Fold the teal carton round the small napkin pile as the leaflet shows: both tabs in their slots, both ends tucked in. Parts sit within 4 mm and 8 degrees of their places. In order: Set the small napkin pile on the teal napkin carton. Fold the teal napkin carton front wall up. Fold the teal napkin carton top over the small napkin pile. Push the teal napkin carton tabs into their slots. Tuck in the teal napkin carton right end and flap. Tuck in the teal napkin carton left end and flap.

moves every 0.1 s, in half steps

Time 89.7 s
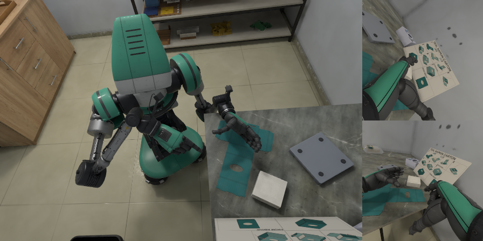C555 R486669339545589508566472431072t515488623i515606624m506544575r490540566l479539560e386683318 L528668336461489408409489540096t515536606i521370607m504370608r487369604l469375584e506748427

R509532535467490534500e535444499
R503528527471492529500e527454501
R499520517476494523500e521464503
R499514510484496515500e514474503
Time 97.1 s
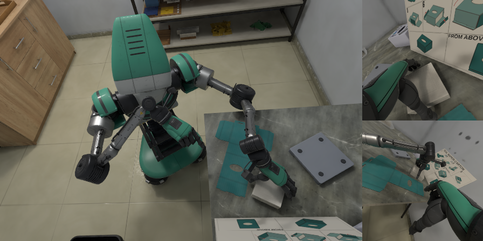C555 R486677345521597485578474443072t515488623i515606624m506544575r490540566l479539560e394671319 L556700301494598479413505549096t515523617i521384618m504383619r487382615l472390599e547687402

Lt500489506i500513507m500513506r500512506l500514508
Lt500492504i500514505m500513504r500513503l499498499
Lt499499500i500513502m500512501r500512501
Li500499500m500512500r500511501
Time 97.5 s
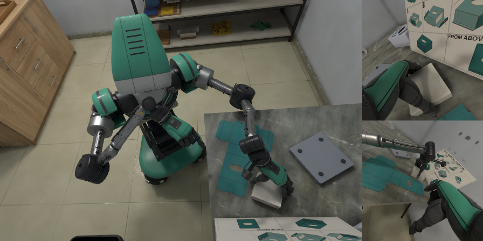C555 R486676345521596484578474443072t515488623i515606624m506544575r490540566l479539560e394671319 L556699301494598479413505549096t515518621i521398625m504399626r488399621l472399604e547687402

Li500495499m500511500r500513500
Lt500489504i500505501m500498500r500501500l500501500
Lt500485506i500510502m500498500r500501500
Ll500501501
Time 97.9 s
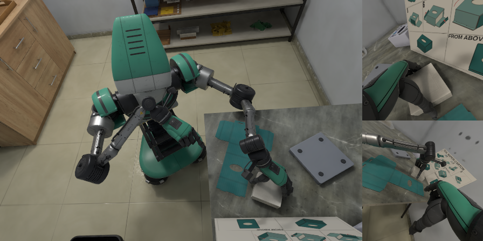C555 R486676345521597485578474443072t515488623i515606624m506544575r490540566l479539560e394671319 L556699301494598479413505549096t516518620i521399625m504401625r487403621l473401605e547687402

Li500504500m500501500l500502501
Lt499490503i500504501l500501501
Lr501503501l500499500
L500500500t498493502i500504501l499500500
hold
Rt500505501i500495501 L499496503r500502500l500498499
